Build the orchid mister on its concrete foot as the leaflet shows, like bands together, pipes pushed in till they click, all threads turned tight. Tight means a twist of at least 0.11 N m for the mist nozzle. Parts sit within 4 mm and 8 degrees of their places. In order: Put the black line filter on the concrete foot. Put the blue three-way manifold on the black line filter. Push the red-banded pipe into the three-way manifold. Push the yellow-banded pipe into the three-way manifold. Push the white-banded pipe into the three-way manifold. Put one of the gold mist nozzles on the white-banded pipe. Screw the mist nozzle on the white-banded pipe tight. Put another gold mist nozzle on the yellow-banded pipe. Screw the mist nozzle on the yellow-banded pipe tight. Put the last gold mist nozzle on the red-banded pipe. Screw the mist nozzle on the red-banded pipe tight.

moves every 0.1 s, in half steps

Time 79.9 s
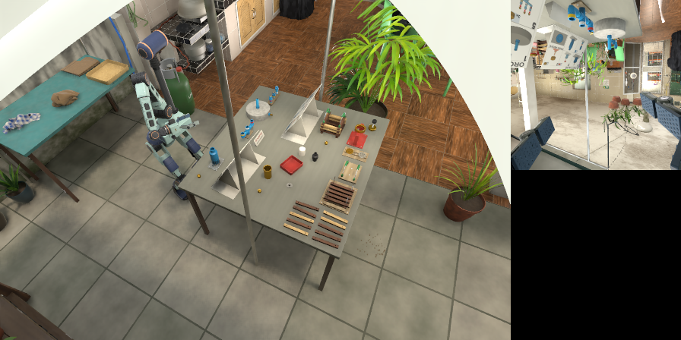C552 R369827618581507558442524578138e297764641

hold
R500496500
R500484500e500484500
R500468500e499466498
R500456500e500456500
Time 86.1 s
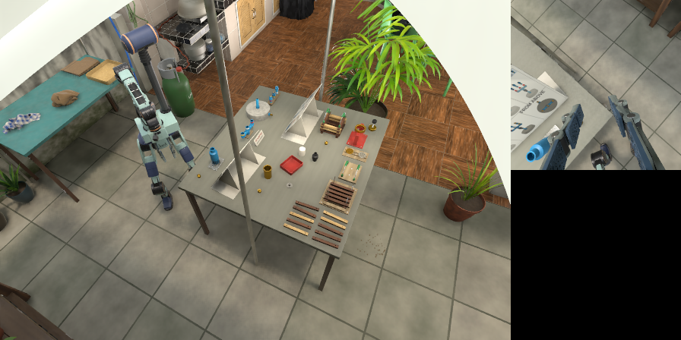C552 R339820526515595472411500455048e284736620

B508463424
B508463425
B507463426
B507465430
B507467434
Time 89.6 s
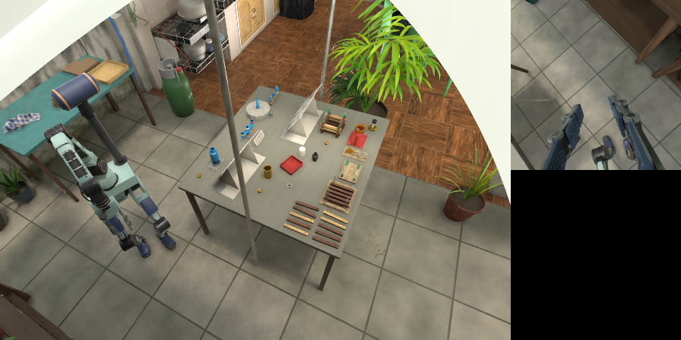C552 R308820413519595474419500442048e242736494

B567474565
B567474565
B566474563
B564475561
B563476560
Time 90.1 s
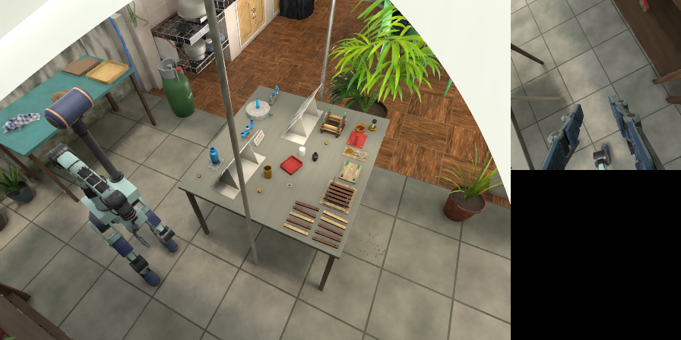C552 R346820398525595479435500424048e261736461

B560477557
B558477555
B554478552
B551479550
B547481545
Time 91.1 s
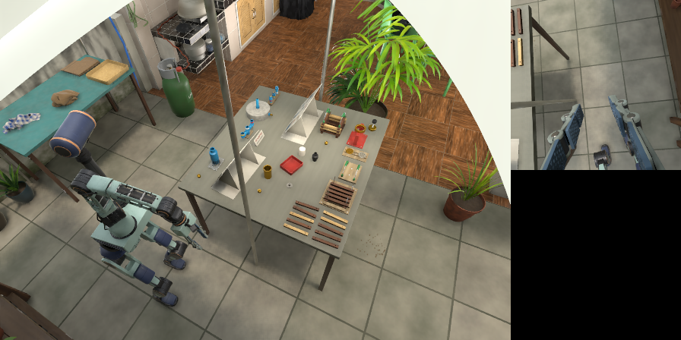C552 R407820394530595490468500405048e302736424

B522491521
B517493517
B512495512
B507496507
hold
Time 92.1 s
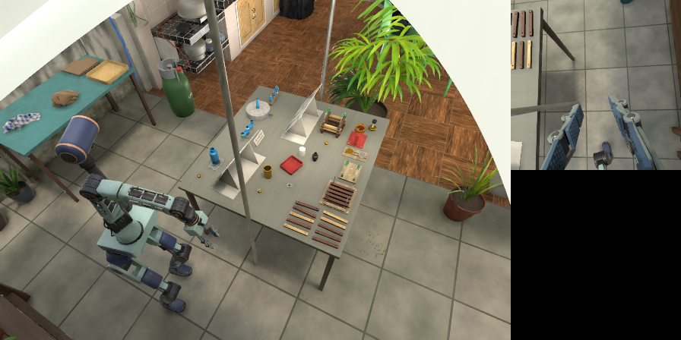C552 R420820394531595492474500403048e314736417

B523491505
B527489506
B531488508
B535487509
B538485509
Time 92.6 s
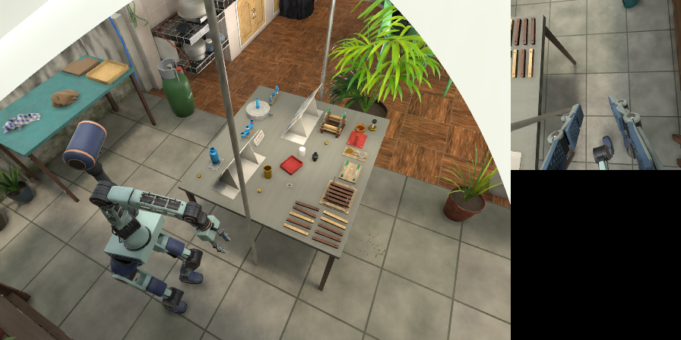C552 R435820388531595493477500403048e328736407

B542484510
B545483511
B547482512
B550480512
B553479513
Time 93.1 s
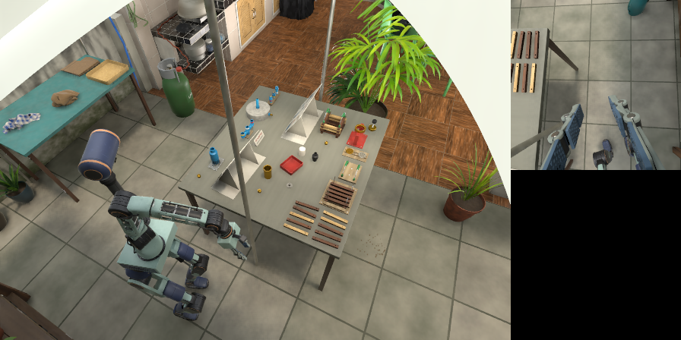C552 R459820379532595494481500402048e351736394

B557478514
B560478515
B561477515
B562476515
B565475515
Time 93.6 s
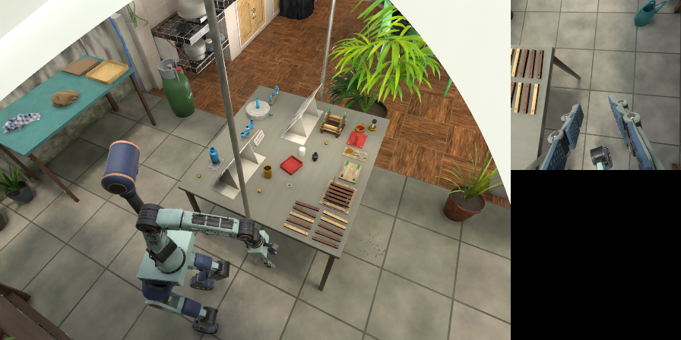C552 R490820368532595496486500401048e382736377

B566475516
B567475517
B568474517
B569474516
B568474516
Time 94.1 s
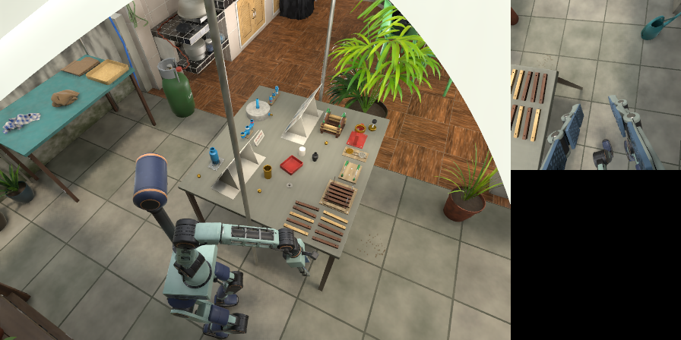C552 R523820359532595498492500400048e418736360

B570474517
B569474517
B569474517
B568474517
B568474517
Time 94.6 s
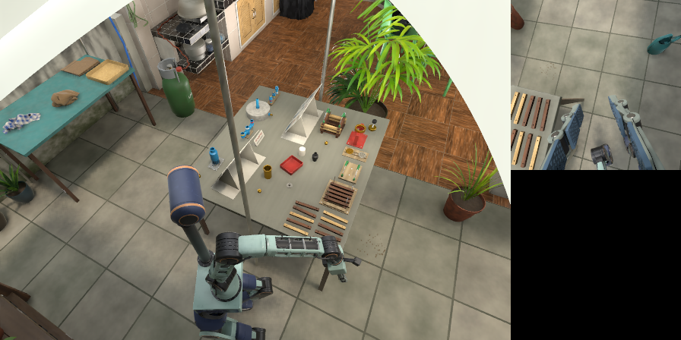C552 R565820351532595500499500400048e456736346

B566475516
B565475516
B563476515
B561477515
B559477514
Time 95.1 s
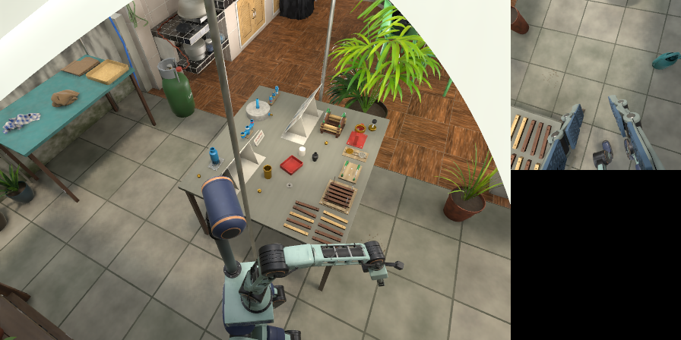C552 R600820346532595502505500400048e492736335

B557478514
B554479513
R498498501 B552480513
B549481512
B545483511
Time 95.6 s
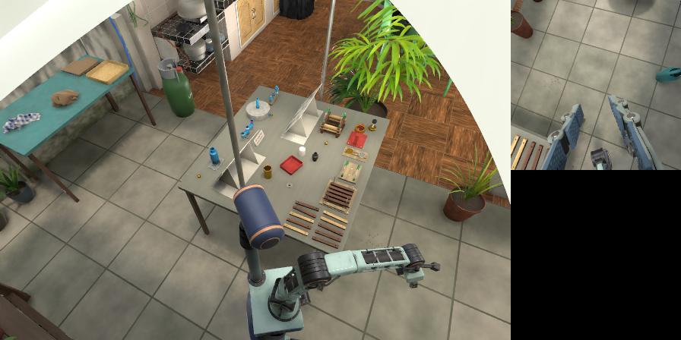C552 R631820344532595504510500401048e523737326

B542484510
B539485509
B535486509
B532488508
B528489507
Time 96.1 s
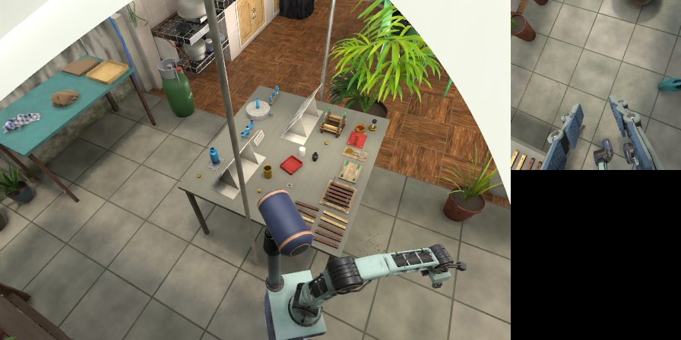C552 R652820343532595505514500401048e545737322

B524491506
B519492505
B515494504
B512495503
B508497501
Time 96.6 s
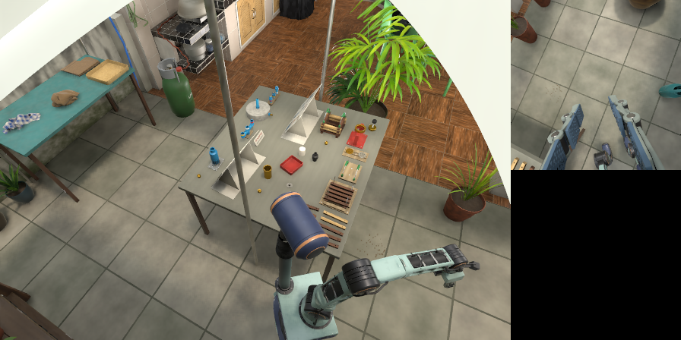C552 R661820343532595505515500401048e556737320

hold
hold
hold
hold
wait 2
B500499501
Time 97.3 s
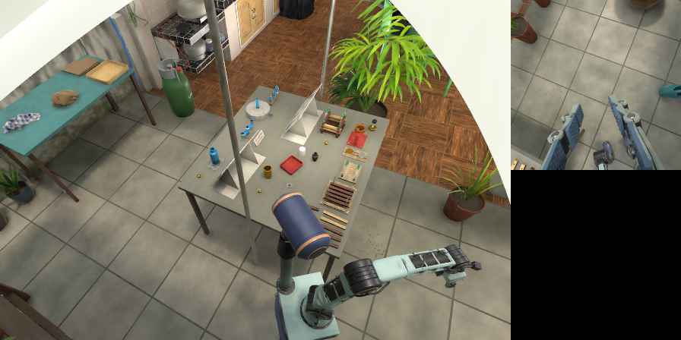C552 R663820343532595505516500401048e556736320

B503497505
B506494511
B510490517
B514486524
B518483530
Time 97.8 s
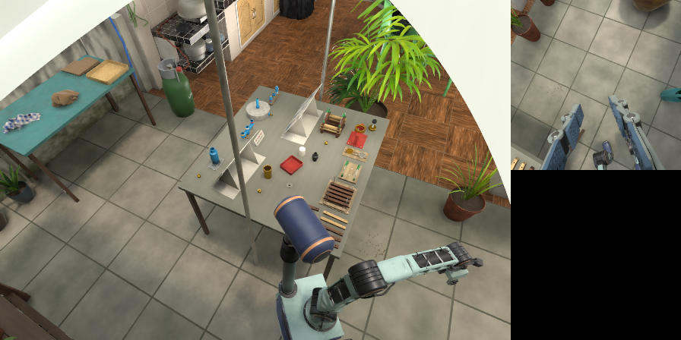C552 R666820346532595507520500402048e561736318

B521480536
B524478541
B527475546
B529472550
B531470553
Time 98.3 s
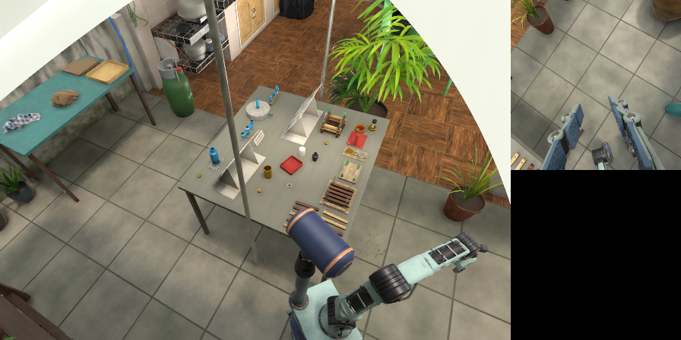C552 R677820359530595512536500407048e578736314

B534469557
B536467561
B538466563
B538465564
B539465565
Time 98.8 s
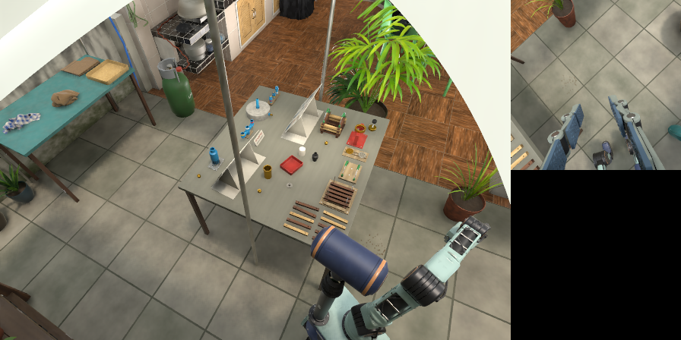C552 R687820379526595518557500418048e601736312

B539464566
B538465565
B538465564
B537466563
B536467560
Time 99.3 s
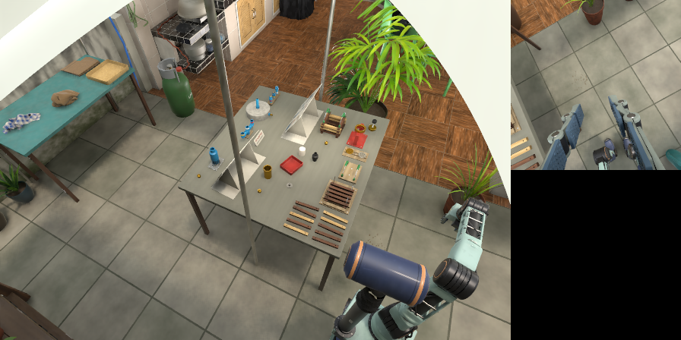C552 R693820401522595524574500433048e627736317

B534468558
B532470554
B529473550
B527475546
B524477541
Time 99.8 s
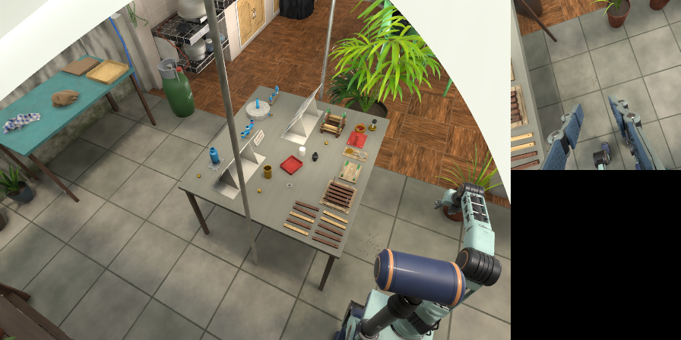C552 R693820423516595528587500451048e646737325

B521480535
B518483531
B514486524
B510490518
B506494512
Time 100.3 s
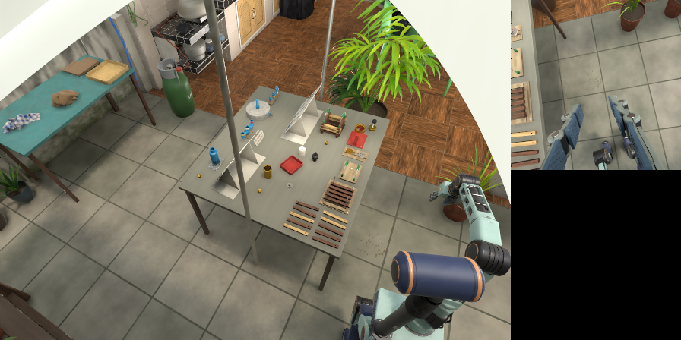C552 R692820434512595530592500461048e655737331

B503497506
B504498504
B509496509
B518492518
B526488526
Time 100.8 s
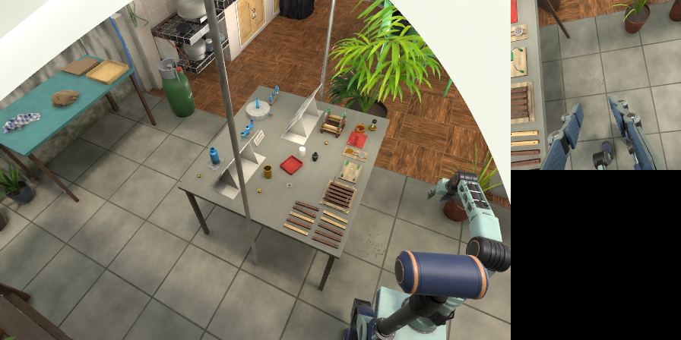C552 R691820437512595530593500464048e658736335

B534485533
B541483540
B547481546
B552480551
B557478555
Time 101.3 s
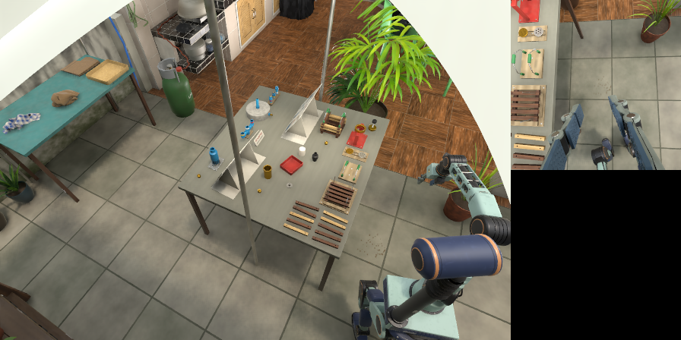C552 R687820461507595532597500478048e670736357

B560476559
B562476561
B564476563
B565475563
B563476561
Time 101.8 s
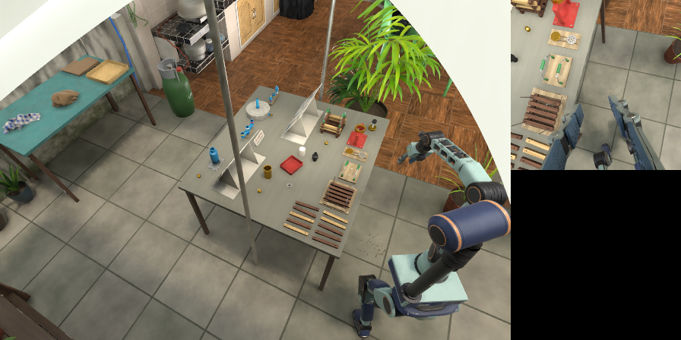C552 R672820500499595532600500503048e682737392

B561477560
B558478557
B555478554
B549480548
B543482543
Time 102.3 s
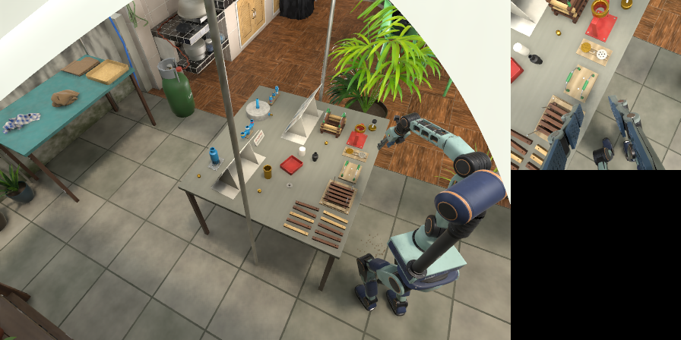C552 R654820526493595531597500523048e685737424

B537485537
B531487530
B523490522
B514494514
B506498507
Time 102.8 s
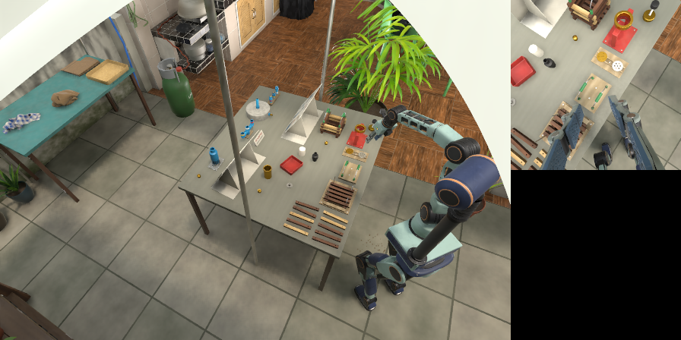C552 R640820541489595530594500534048e683737441

hold
hold
hold
hold
R479516512500498500503
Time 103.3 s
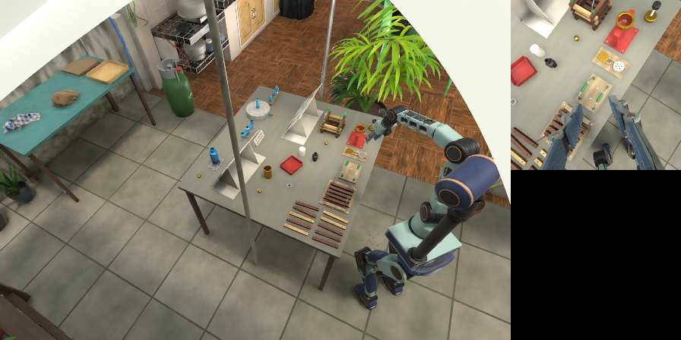C552 R640820540489595530594500535048e683736441

R457532522503496501505
R439548532504492502500
R432552535504492502503
R427556538504492502500
R425556539504492502504
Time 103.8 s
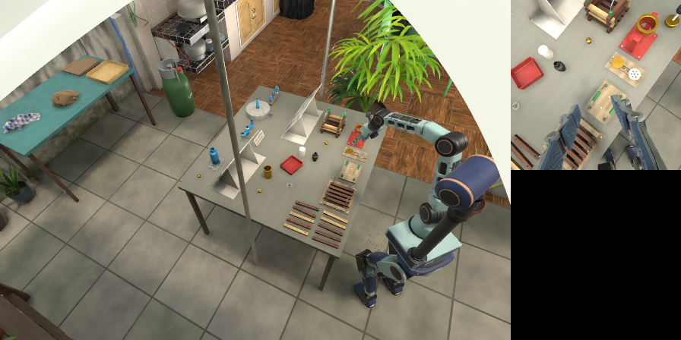C552 R626830548486594531592500540056e680742456

R427556538505490504500
R427556538507490503500
R427556538507492503503
R426556536505492504506
R427558538505492504500
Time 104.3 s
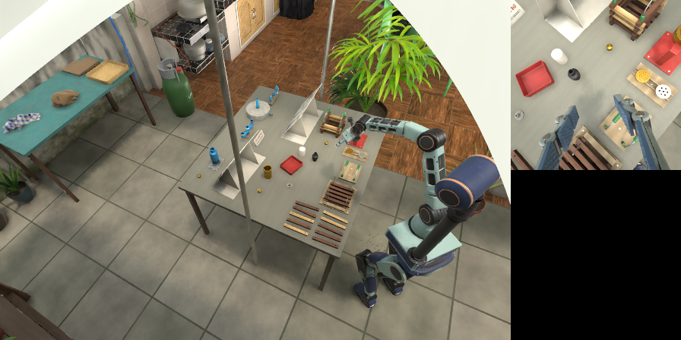C552 R603848559481592533588501548066e670753473

R429558539506492501500
R431560538506492501500
R431562538505492504505
R438564537505492504500
R443570537504494502500
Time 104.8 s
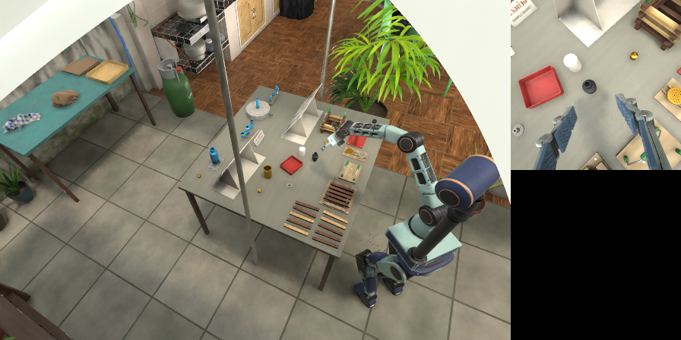C552 R586863568477591535584500554071e657770485

R452574533504496502500
R464576529504496502500
R480566524
R488554518
R493540512
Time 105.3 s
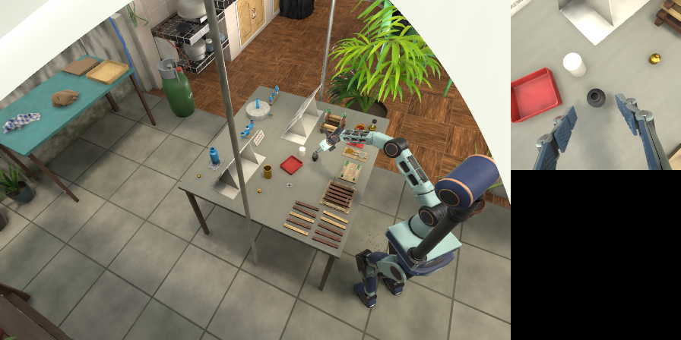C552 R576882576476590535582500557071e649787492

R496530508
R498514504
R498504501
hold
hold
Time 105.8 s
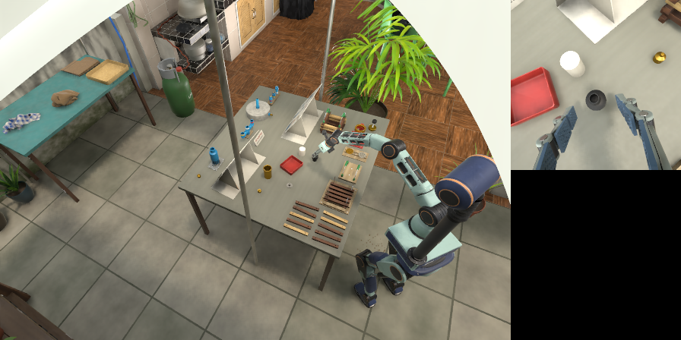C552 R575888577475590536582500557071e648790493

R497516507
R492534513500500500497
R490544514
R490542514
R493536512
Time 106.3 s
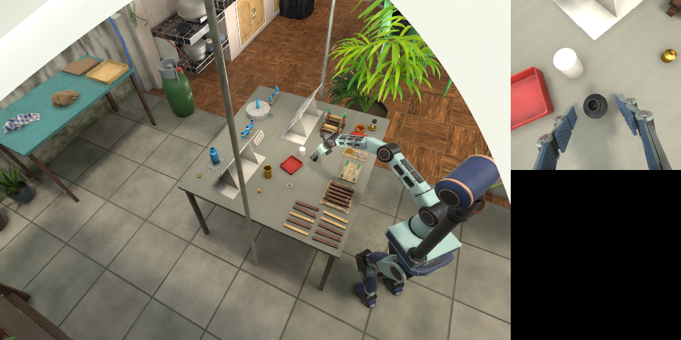C552 R573897581475590535582500557069e645799495

R494532509
R495524506
R495518503
R497512502
R499508503
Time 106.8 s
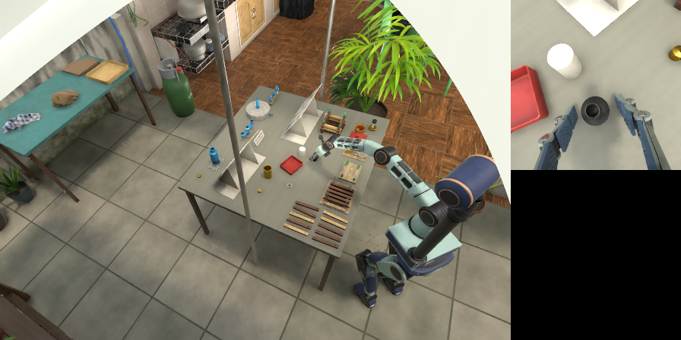C552 R572902582475590536582500557068e643805496

hold
hold
R500500500500500500469
hold
hold
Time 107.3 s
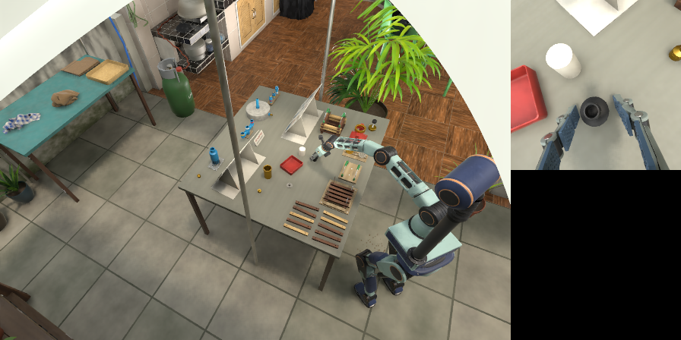C552 R572903582475590536582500557057e643806496

hold
hold
hold
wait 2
R500470500
R502438499e514460495
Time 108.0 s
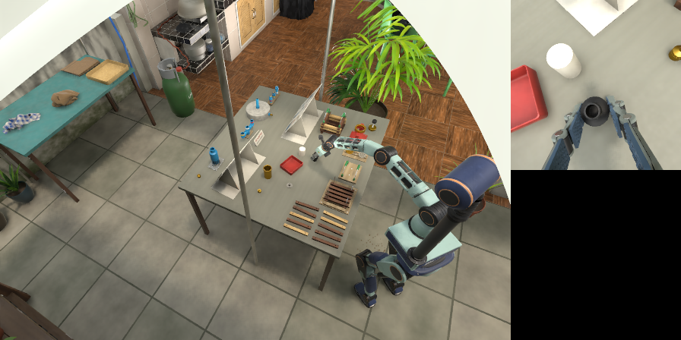C552 R572902582475590535582500557040e643804496

R512416492500502500500e523438491
R526414482e530420487
R545416474497504499500e540408480
R560424464496506498500e545408474
R567434459495508496500e547414470
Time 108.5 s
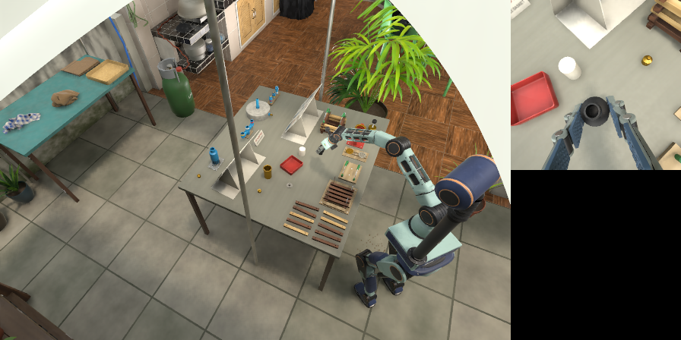C552 R581878576476590536584500554040e653782491

R567434459495508496500
R567434459496508498500
R568432458494506499500
R568432458493506497500
R567434459495508496500
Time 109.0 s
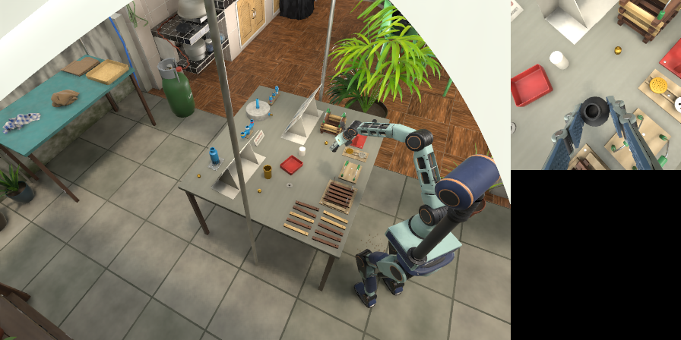C552 R599860565480591535587500548040e666760480

R564434459496508498500
R565432458494506499500
R567432459493506497500
R565434460495506496500
R564434459496508498500
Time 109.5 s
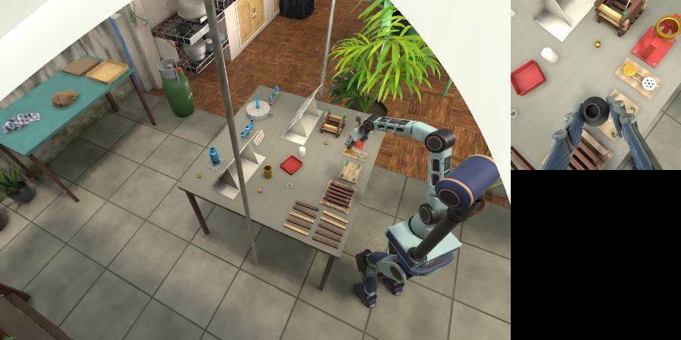C552 R618841554484593534590500543040e677746463

R567434459496508498500
R563436461494506499500
R559440462494506499500
R551446468496506498500
R541456475496504498500
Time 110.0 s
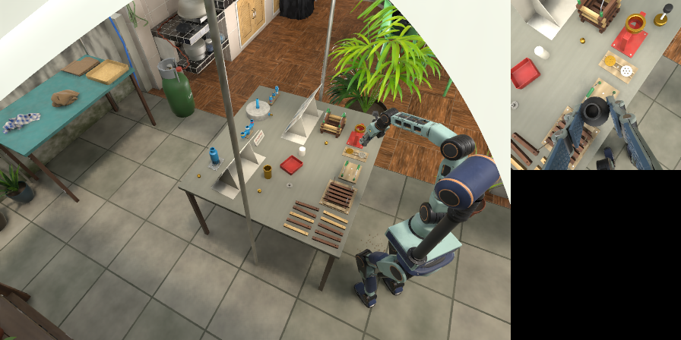C552 R634824543487594532593500537040e682738445

R530470484
R522480490499502498500
R512488492
hold
R500500500
